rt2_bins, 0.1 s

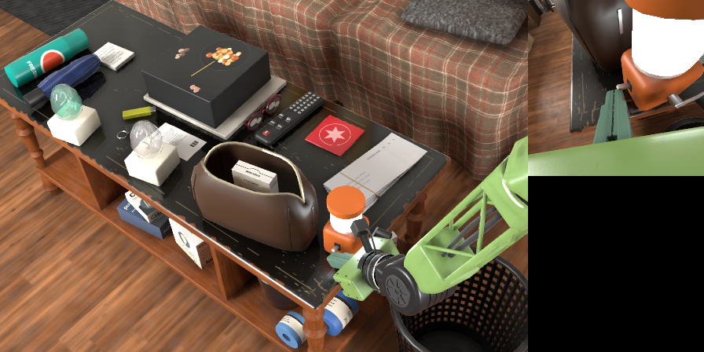R 1116 64 25, 80 -21 -56, -20 -98 7, 0. Camera 717 704 1074, 44 -53 -73, -83 -56 -9

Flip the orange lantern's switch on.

0 128 128 128 128 128 128 255
